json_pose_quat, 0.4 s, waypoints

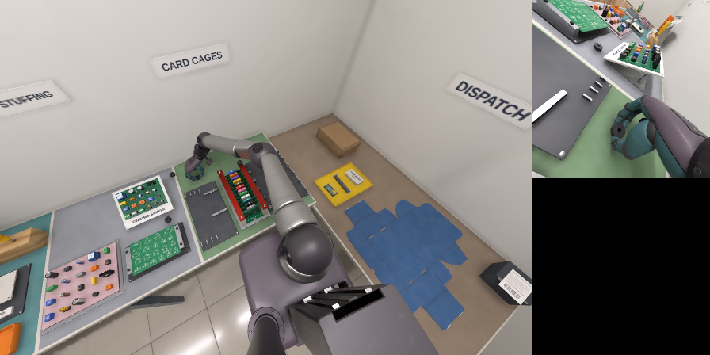R 647 298 10, 0 -1 -100, -16 99 0, 22, tips 15 28 124, 24 65 125, 6 64 125, -10 41 64, -21 40 58. Base. Camera 10 130 824, 52 -19 -84, -34 -94 0
{"arm": {"position": [0.647, 0.298, 0.010], "rotation": [0.001, 0.082, -0.997, 0.002], "gripper": 0.022, "thumb": [0.015, 0.028, 0.124], "index": [0.024, 0.065, 0.125], "middle": [0.006, 0.064, 0.125], "ring": [-0.010, 0.041, 0.064], "little": [-0.021, 0.040, 0.058]}, "base": [0.000, 0.000, 0.000]}

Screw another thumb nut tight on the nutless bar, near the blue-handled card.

{"arm": {"position": [0.647, 0.298, 0.050], "gripper": 0.007, "thumb": [0.017, 0.043, 0.120], "index": [0.022, 0.056, 0.123], "middle": [0.006, 0.057, 0.123], "ring": [-0.010, 0.041, 0.060], "little": [-0.020, 0.041, 0.055]}}
